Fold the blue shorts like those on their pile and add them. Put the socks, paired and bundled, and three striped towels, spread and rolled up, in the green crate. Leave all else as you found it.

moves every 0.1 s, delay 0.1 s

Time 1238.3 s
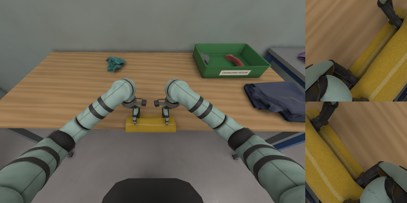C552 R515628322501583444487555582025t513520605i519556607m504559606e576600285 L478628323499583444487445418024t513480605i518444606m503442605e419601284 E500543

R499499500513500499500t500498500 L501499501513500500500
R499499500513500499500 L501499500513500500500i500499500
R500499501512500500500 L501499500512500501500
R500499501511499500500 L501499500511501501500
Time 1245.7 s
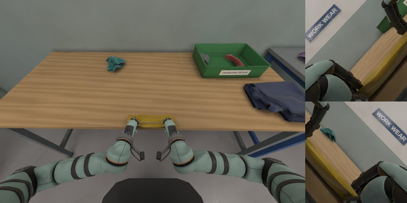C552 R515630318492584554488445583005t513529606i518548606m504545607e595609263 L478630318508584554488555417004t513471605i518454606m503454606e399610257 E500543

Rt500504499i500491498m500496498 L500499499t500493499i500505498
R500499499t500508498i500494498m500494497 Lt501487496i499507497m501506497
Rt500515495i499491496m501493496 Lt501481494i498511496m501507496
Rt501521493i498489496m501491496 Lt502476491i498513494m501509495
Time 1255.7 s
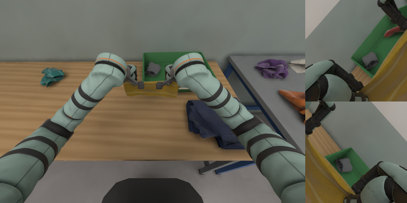C552 R515585345497598520486479597000t514530606i515544606m503542606e577589293 L478585346502598520487520403000t514471606i520458605m502457606e418591291 E500543

B515460499
B512466499
B510473499
R498498498 B507480500
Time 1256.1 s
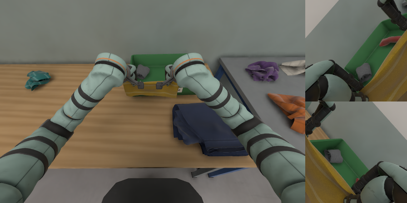C552 R515585345497598520486479597000t514530606i515544606m503542606e576589293 L478585346502598520487520403000t514471606i520458605m502457606e418591291 E500543

B504488500
hold
hold
hold
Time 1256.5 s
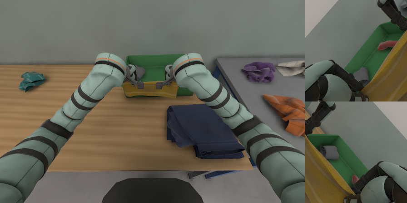C552 R514585345497598521486479597000t514530606i515544606m503542606e576589293 L478585346502598520487520403000t514471606i520458605m502457606e417591291 E500543

hold
hold
hold
hold
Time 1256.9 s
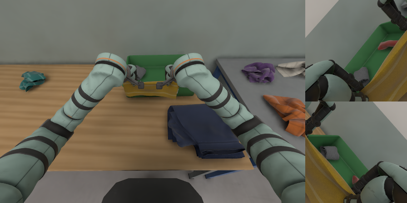C552 R515585346497598521486479597000t514530606i515544606m503542606e578589293 L478585346503598520487521403000t514471606i520458605m502457606e419591292 E500543

hold
hold
hold
R500497506 L500497505
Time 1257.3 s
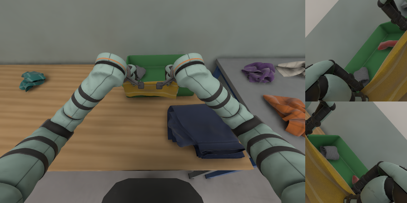C552 R515585346497598521486479597000t514530606i515544606m503542606e578589293 L478585346503598520487521403000t514471606i520458605m502457606e419591292 E500543

R500495514501500500500 L500495513501500500500
R500494521 L500494520
R499493526502499500500 L499493525502499500500
R499493528 L499493527502499499500
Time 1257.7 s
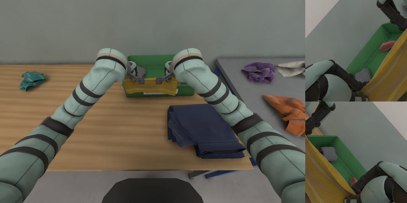C552 R515584352497598521486479597000t514530606i515544606m503542606e577587295 L478584352502598521487521403000t514471606i520459605m502457606e419589293 E500543

R500494528502499501500 L499494527502500499500
R500495528502499501500 L499495527502500500500
R500496529503500501500 L499496527503499500500
R500497529 L499497528503500499500
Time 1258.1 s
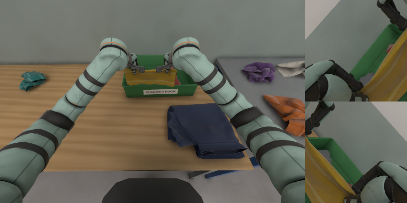C552 R514582364497597523485477596000t514530606i515544606m503542606e575582298 L478583364503597523488523403000t514471606i520459605m502457606e421584296 E500543

R499498529503500500500 L499498529503500499500
R499498529504500500500 L499498529504500500500
R500498529504500501500 L499498528504500500500
R500498528503500501500 L500497528504500499500
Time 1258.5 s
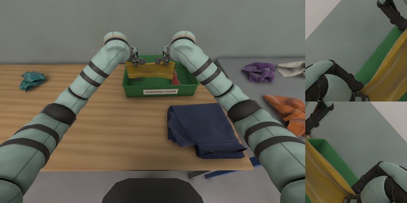C552 R514582378497596526485474595000t514530606i515544606m503542606e571577301 L478582377503597526488526404000t514471606i520459605m502457606e424580299 E500543

R500498527503500501500 L500498527
R500498521503499501500 L499498521503500500500
R500498514503499500500 L499497514
R500497506502500500500 L500497507
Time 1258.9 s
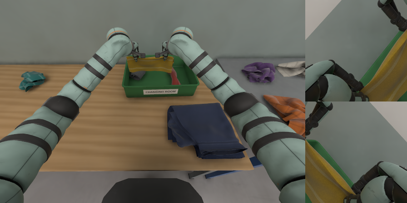C552 R514582390495596529485471594000t514530606i515544606m503542606e567572303 L477582389503596529488530405000t514471606i520459605m502457606e427575302 E500543

hold
hold
hold
hold
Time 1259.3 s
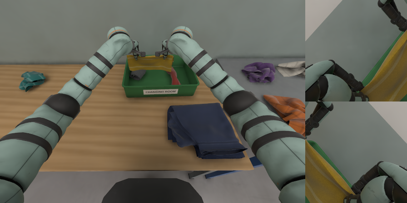C552 R514582392495595531485469594000t514530606i515544606m503542606e566572304 L477582391503595530488531405000t514471606i520459605m502457606e428574302 E500543

hold
hold
hold
R500502499 L500502499
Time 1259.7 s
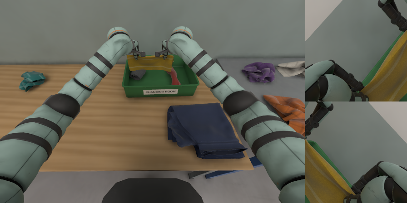C552 R514582392495595531485469594000t514530606i515544606m503542606e566572303 L477582391503595530488531406000t514471606i520459605m502457606e428574302 E500543

R500511500e493518501 L500511499e506519501
R500520500499500500500e488535503 L500520499e511535502
R500525500e488542503 L500525501499500500500e512542503
R500522500e488540503 L500522501e513539503
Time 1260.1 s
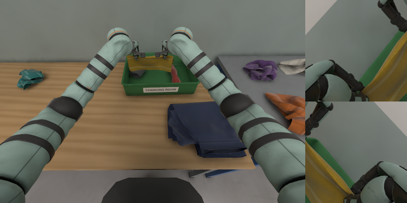C553 R514584390495595530485470594000t514530606i515544606m503542606e564576302 L477583390504595530488530405000t514471606i520459605m502457606e430578301 E500543

R500518498e488539503 L500518498e513538503
R500508497e487534505 L500509496501500500500e514534505
R500499496502500500500e486521502 L501499496502500500500e514521503
R500495497e491507500 Le509506500
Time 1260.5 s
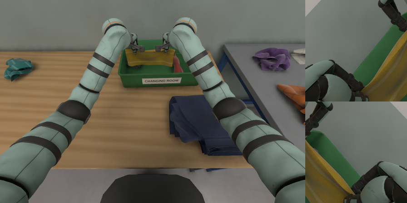C556 R514580383495595529485470594000t514530606i515544606m503542606e559581296 L477580383504595530488530405000t514471606i520459605m502457606e436583295 E500543

L500495497
hold
hold
hold
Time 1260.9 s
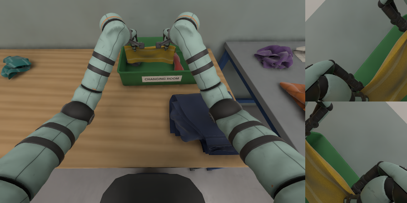C556 R514578383495595531485469594000t514530606i515544606m503542606e557582296 L477578382504595531488531406000t514471606i520459605m502457606e438584295 E500543

hold
hold
hold
hold
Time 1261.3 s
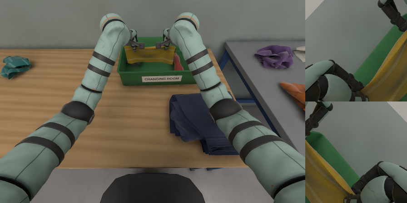C556 R514578383495595531485469594000t514530606i515544606m503542606e557582295 L477579382504595531489531406000t514471606i520459605m502457606e438584294 E500543

hold
hold
hold
L500498499
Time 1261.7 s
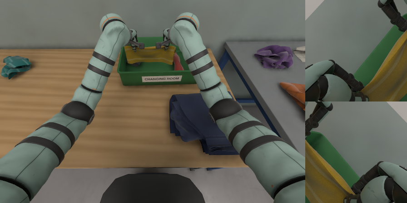C556 R514578383495595531485469594000t514530606i515544606m503542606e557582295 L477579382504595531489531406000t514471606i520459605m502457606e438584294 E500543

R500499499 L500498500
R500500502499500499500 L500500502499500500500
R501502506498501499500 L500502505498500500500
R501504509498501500500 L500504509497500500500
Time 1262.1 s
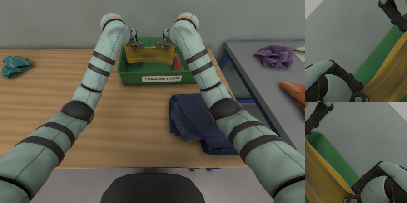C556 R514579383495595530485469594000t514530606i515544606m503542606e557581296 L477579383504595530489530405000t514471606i520459605m502457606e438583295 E500543

R501506511497500500500 L500506512497500501500
R501507511497500499500 L500508512497500501500
R501508511497500499500 L500508510497500501500
R500509510496500499500 L500509509497500500500
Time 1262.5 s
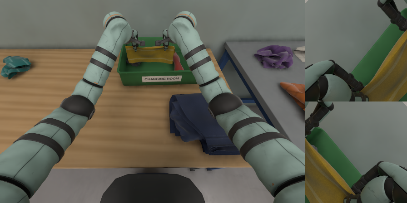C556 R514582388496597526485474595000t514530606i515544606m503542606e555577298 L477582388503597525488526404000t514471606i520459605m502457606e440579297 E500543

R500510508496500499500 L500510508497500500500
R500510506497500500500 L499511507496500501500
R500512505497500500500 L499512506496500501500
R501512505497500499500 L500512504497500500500
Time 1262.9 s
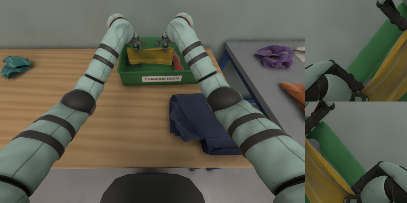C556 R514587393497598520485480597000t514530606i515544606m503542606e553573299 L478587392502598520488520403000t514471606i520459605m502457606e442575299 E500543

R501512503497500499500 L500512503498500500500
R500509501 L499509501498500500500
R500505500499500500500 L499505500
hold
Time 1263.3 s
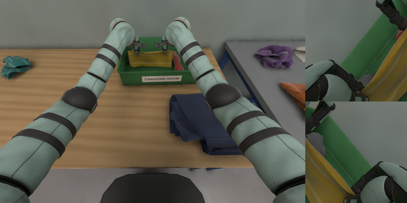C556 R514593395498599516485484598000t514530606i515544606m503542606e550570300 L478593394502599515488516402000t514471606i520459605m502457606e444573299 E500543

R501499498 L500499498
R501499497
hold
hold
